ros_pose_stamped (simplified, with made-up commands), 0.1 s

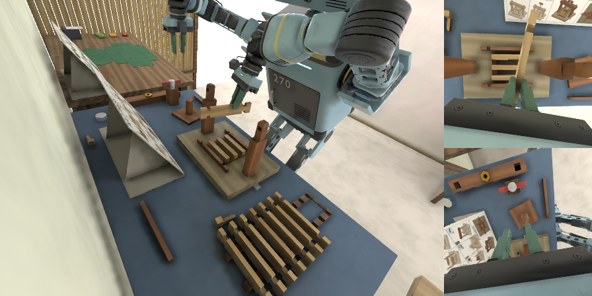R 420 -396 298, 1 0 -100, -100 1 -1, 28. L 392 -25 216, 30 -6 -95, -20 -98 0, 11. Base. Camera 849 453 567, -51 -57 -65, -80 59 11
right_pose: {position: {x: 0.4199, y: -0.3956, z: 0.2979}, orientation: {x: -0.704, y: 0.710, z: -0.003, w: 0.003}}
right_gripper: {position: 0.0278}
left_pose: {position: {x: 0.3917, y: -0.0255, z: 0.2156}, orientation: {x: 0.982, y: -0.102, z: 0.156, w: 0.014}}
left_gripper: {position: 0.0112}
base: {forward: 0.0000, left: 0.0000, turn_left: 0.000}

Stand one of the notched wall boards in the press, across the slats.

right_pose: {position: {x: 0.4198, y: -0.3958, z: 0.2977}, orientation: {x: -0.704, y: 0.710, z: -0.002, w: 0.003}}
left_pose: {position: {x: 0.3927, y: -0.0518, z: 0.1691}, orientation: {x: 0.987, y: -0.043, z: 0.157, w: 0.010}}
left_gripper: {position: 0.0000}
